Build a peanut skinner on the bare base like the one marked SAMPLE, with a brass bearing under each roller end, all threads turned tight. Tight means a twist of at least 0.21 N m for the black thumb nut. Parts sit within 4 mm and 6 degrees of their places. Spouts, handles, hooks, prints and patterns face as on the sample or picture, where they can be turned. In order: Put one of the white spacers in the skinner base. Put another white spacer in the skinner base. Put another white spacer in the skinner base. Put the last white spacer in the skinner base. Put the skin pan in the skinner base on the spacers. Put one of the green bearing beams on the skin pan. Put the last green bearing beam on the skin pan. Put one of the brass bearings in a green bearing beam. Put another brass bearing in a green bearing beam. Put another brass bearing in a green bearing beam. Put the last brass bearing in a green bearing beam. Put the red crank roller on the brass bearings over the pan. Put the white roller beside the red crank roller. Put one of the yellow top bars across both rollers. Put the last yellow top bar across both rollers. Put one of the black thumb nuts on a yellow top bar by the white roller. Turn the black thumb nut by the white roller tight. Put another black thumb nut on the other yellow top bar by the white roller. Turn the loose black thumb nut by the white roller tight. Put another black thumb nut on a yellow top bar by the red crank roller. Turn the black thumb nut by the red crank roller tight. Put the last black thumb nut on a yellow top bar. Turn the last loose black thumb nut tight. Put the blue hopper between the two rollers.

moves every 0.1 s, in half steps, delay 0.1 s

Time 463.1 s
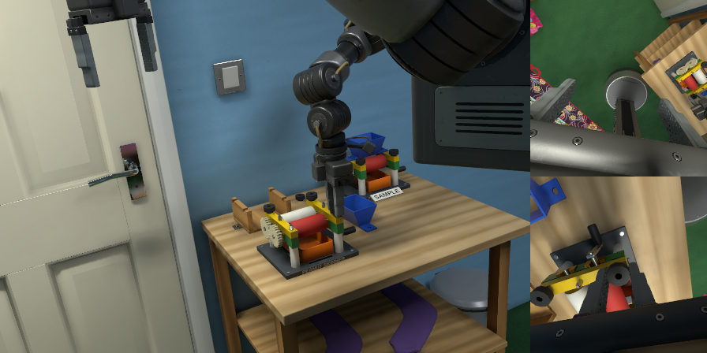C520 R527623522500600500499500400028e560528566 L443524449500600500553500585110e471447392

R500500500500616500500e504512499
R500500500500578500500
hold
R500500498500508500500
hold
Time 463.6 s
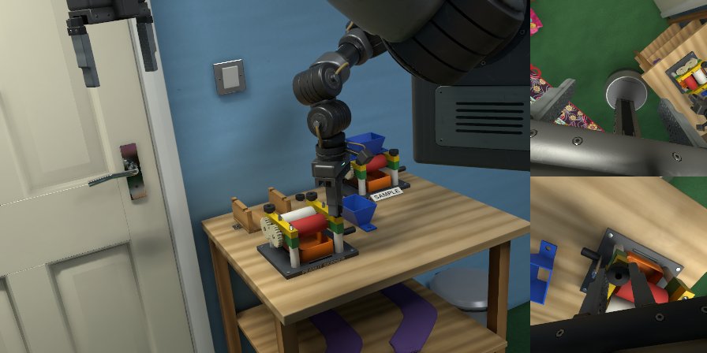C520 R527623522500600500455500411028e561530566 L443524449500600500553500585110e471447392

hold
hold
R500500498500498500513
R500500498500490500500
R500500498500452500500
R500500500500410500500
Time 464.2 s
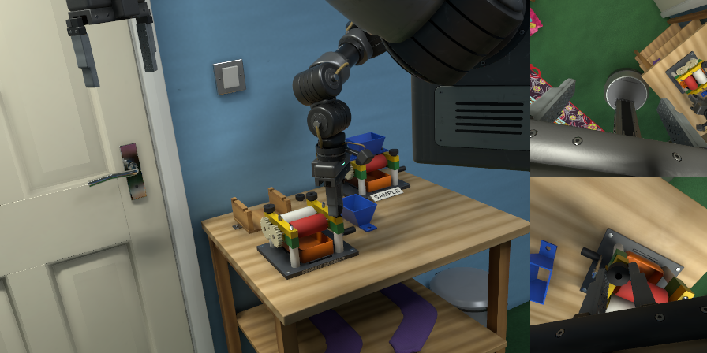C520 R527623522500600500459500409036e561530566 L443524449500600500553500585110e471447392

R500500500500384500500e490482498
R500500500500378500500
R500500500500376500500
R502500500500378500500
R500498500500376500500e490480498
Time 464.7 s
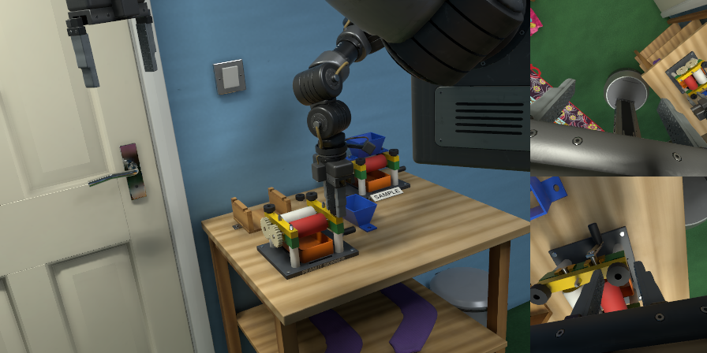C520 R527623522500600500552500415041e559526565 L443524449500600500553500585110e471447392

R500498500500376500500
R500500500500378500500
R500500500500378500500
R500500500500378500500e489482496
R500500500500378500500
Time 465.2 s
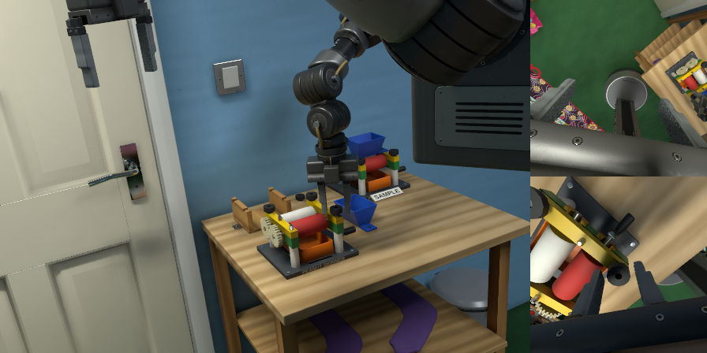C520 R527623522500600500600500503041e557522565 L443524449500600500553500585110e471447392

R500500500500378502500
R500498500500378502500e493484496
R502500500500376500500
R500498500500378500500e487478493
R500500500500378500500
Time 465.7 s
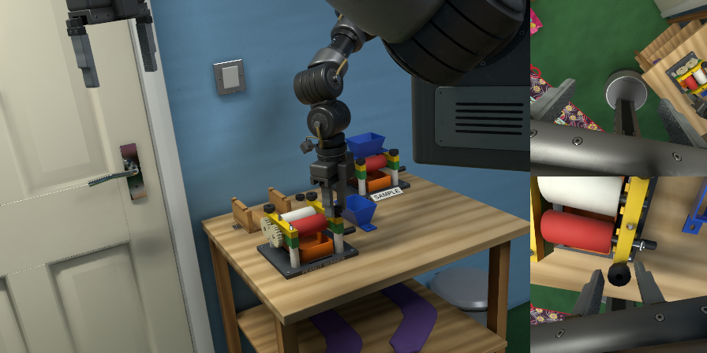C520 R527623522500600500549500587041e554518563 L443524449500600500553500585110e471447392

R500500500500376500500
R500500500500376500500e498496500
R500500500500376500500
R500500500500378500500
R500498500500378500500e502498502
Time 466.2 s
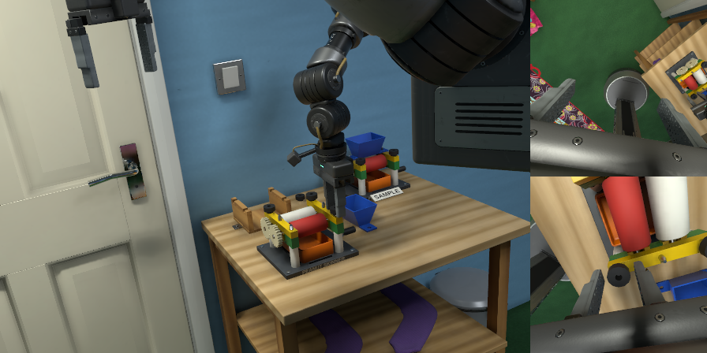C520 R527623522500600500449500586041e552515562 L443524449500600500553500585110e471447392

R500498500500378500500e507506506
R502500498500378500500
R502500500500378500500
R500500500500376500500e502498502
R500500500500378500500
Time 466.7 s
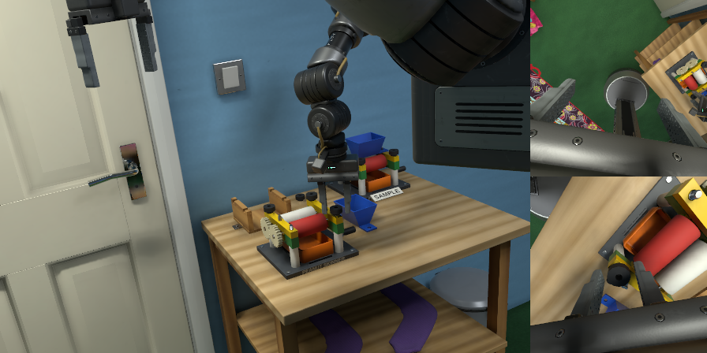C520 R527623522500600500401500489041e553515563 L443524449500600500553500585110e471447392

R500500500500386500500
R500500500500424500500
R500500500500466500500
hold
hold
